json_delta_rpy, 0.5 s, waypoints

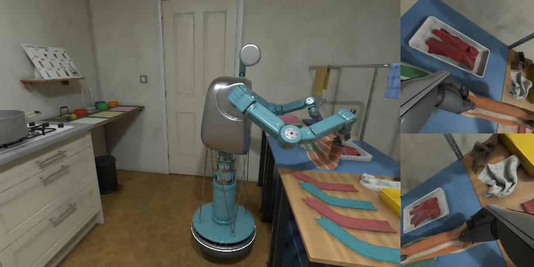R 596 -128 948, -14 91 -39, 56 -26 -79, 0, tips 17 43 126, 24 55 127, 5 48 126. L 596 99 946, -15 -91 -39, -55 -25 79, 0, tips 15 -40 125, 23 -49 125, 4 -48 125. Base. Camera 72 -1358 1322, -17 94 -29, 98 18 0

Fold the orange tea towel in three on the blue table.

{"right": {"position": {"x": 35.9, "y": 0.2, "z": -23.1}, "rotation": {"roll": -0.1, "pitch": -0.1, "yaw": -0.2}, "thumb": {"thumb_x": -0.3, "thumb_y": 23.7, "thumb_z": -9.4}, "index": {"index_x": -3.7, "index_y": -16.2, "index_z": -6.7}, "middle": {"middle_x": -0.4, "middle_y": -6.1, "middle_z": -4.3}}, "left": {"position": {"x": 35.3, "y": 0.0, "z": -23.3}, "rotation": {"roll": 0.1, "pitch": -0.1, "yaw": 0.2}, "thumb": {"thumb_x": 1.8, "thumb_y": -21.3, "thumb_z": -8.6}, "index": {"index_x": -3.3, "index_y": 13.3, "index_z": -5.1}, "middle": {"middle_x": 0.6, "middle_y": 5.3, "middle_z": -2.6}}}
